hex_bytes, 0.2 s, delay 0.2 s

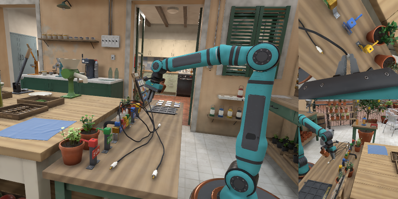R 13 237 1138, -24 97 3, -77 -21 60, 12. Camera 382, 1 20 98, 100 -6 0

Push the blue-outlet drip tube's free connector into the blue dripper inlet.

8E784482A7EE96490FFFF
